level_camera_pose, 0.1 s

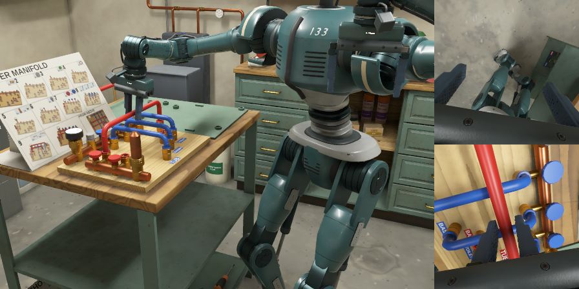R -259 412 1228, -12 99 6, -90 -13 41, 25. L 282 213 794, 0 100 -1, -95 0 32, 110. Base. Camera 1399, 0 39 92, 100 0 0
R435603557488599506410487541025 L571553448500600499405500532110 B500500500

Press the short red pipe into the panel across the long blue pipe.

R436600557
